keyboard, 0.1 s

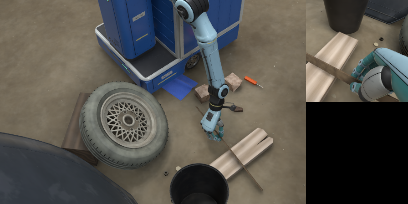R 197 1608 932, 38 92 -10, -73 23 -64, 0, tips 19 48 146, 28 67 148, 6 61 147, -12 51 67, -26 50 61. Camera 1696, -7 81 58, 100 9 0

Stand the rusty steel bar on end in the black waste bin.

> d3 r18 s4 q1 j4
